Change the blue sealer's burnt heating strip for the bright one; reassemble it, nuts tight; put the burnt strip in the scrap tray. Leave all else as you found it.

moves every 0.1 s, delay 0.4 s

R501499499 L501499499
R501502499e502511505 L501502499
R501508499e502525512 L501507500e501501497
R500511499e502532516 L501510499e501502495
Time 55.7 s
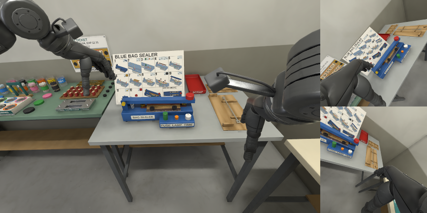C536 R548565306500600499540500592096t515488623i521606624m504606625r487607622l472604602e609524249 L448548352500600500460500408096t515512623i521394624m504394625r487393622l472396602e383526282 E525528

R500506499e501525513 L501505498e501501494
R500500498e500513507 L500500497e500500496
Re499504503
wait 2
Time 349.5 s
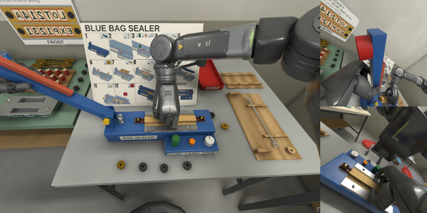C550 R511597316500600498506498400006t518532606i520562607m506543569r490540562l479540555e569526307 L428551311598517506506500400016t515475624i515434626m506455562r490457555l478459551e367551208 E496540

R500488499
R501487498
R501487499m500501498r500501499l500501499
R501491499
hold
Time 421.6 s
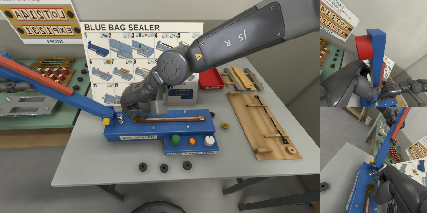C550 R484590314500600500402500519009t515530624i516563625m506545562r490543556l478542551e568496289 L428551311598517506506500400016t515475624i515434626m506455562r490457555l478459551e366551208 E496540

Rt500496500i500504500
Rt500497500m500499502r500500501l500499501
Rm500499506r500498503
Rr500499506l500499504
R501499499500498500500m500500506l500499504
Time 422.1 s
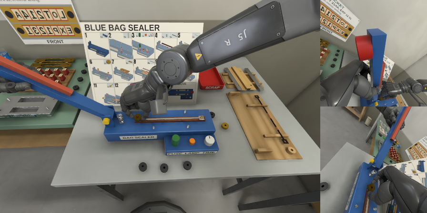C550 R484590314500600500402500519013t515527624i516566625m506545562r490542556l478542551e568496289 L428551311598517506506500400016t515475624i515434626m506455562r490457555l478459551e366551208 E496540

R500499498500480500500m500500506r500500503l501499506
R500499499500457500500r500500502
R503500502500442500500r500500502l501499504e514571541
R504500502500438500500i499500500m500500502r500500502l500500502
R501498499500437500500r500500502
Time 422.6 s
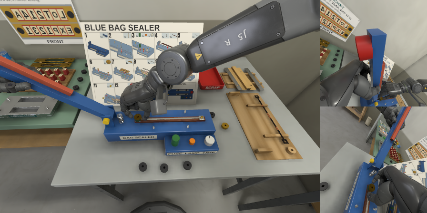C550 R484590314500600500402500518017t515524624i516569625m507544569r490541561l478540554e568497289 L428551311598517506506500400016t515475624i515434626m506455562r490457555l478459551e366551208 E496540

R500498498500438500500r500500502
R500499498500438500500
R501500499500437499500
R501499499500437499500
R500498499500437499500e450520497
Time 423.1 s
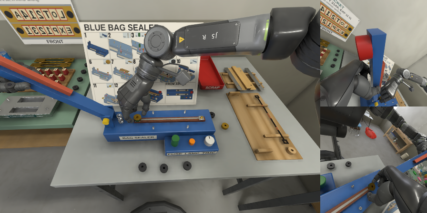C550 R484590314500600501437501423017t515524624i515570626m507544574r490541565l479539559e565528307 L428551311598517506506500400016t515475624i515434626m506455562r490457555l478459551e366551208 E496540

R500499498501437499500
R500500499501437499500e462489488
R501498499501438499500e470469484
R501498499501438499500
R501499499501438500500
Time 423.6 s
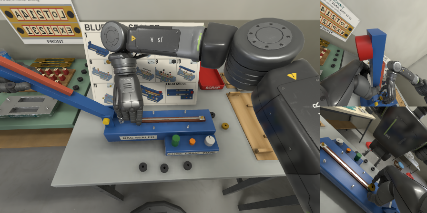C550 R485590314499600499543500410017t515524624i515570626m507544574r490541566l479539559e540537308 L428551311598517506506500400016t515475624i515434626m506455562r490457555l478459551e367551208 E496540

R501499499500437500500e508496501
R501498499500437500500
R501499499500438500500
R501498499501438500500e528493504
R501498499501438500500e534486501
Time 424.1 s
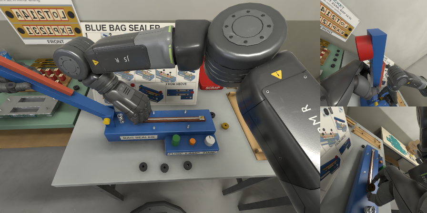C550 R485590314500600500599500487017t515524624i515570626m507544574r490541566l479539559e533527303 L428551311598517506506500400016t515475624i515434626m506455562r490457555l478459551e367551208 E496540

R501499499500438500500
R501498499500437500500
R501499498500438500500
R501499499500439500500
R501499499500442500500
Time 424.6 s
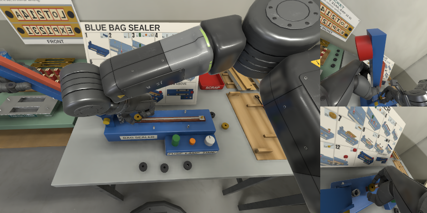C550 R484590314500600500545500589017t515524624i515570626m507544574r490541566l479539559e551521305 L428551311598517506506500400016t515475624i515434626m506455562r490457555l478459551e367551208 E496540

R502499499500447501500
R501499500500457501500
R501499501500476501500
hold
hold
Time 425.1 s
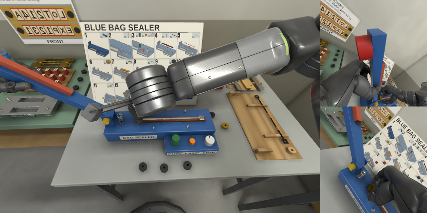C550 R484590314501600500449501586017t515524624i515570626m507544574r490541566l479539559e574525305 L428551311598517506506500400016t515475624i515434626m506455562r490457555l478459551e366551208 E496540

R501499499
hold
hold
R502500499
hold
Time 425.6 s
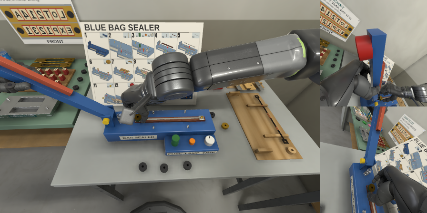C550 R484590314500600500420500560017t515524624i515570626m507544574r490541566l479539559e583529304 L428551311598517506506500400016t515475624i515434626m506455562r490457555l478459551e366551208 E496540

R502500499
hold
hold
Rt500502500i500498500
R501500499t500505500i500494500
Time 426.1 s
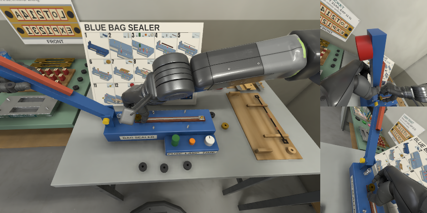C550 R485590314500600500420500560017t515524624i515570626m507544574r490541566l479539559e583529304 L428551311598517506506500400016t515475624i515434626m506455562r490457555l478459551e366551208 E496540

hold
R501500499500503500500t500504500i500494500
R501499499500520500500t500504500i500499500e487500504
R501499498500539500500t501500500i500497499
R501499499500551500500t501506498i502490497m500500499r500500499l500500499
R501499499500558500500t502512496i503483495m500500497r500500497l500500497
R501499499500562500500t502516495i503481494l501500497
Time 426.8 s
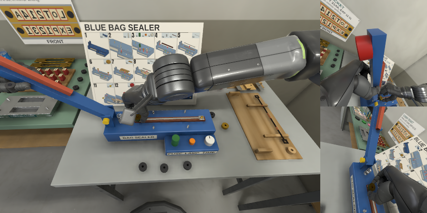C550 R485590314500600500423500564011t515529624i515565626m507544574r490541566l479539559e581529305 L428551311598517506506500400016t515475624i515434626m506455562r490457555l478459551e366551208 E496540

R501498499500563500500m500500497r500500497e438492499
R501498499500562499500m500500497r500500497l501501498e443488494
R501498499500562499500t502516495m500500497l500500498
R501498499500562500500m500500497r500500497l500500498
R501499499500562500500m500500497l500500498
